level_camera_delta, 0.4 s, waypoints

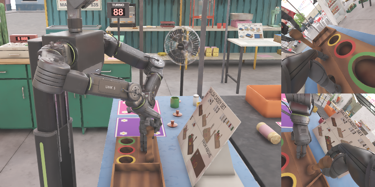R 35 506 1098, -2 100 -1, 89 3 46, 28, tips 9 19 104, 20 61 105, 5 60 105, -8 33 50, -18 33 45. L 12 628 1224, 1 100 -3, -2 3 100, 81, tips 14 8 102, 20 -89 104, 5 -89 105, -9 -34 55, -18 -33 50. Base. Camera 670, 0 31 95, 100 0 0

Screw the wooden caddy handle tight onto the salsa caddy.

R502499501500577497487t501501500i500499500m500499500r499500499l500500499 L500511502504499501500t501498500i500500500m499503502r500500499l499500500 B500500500
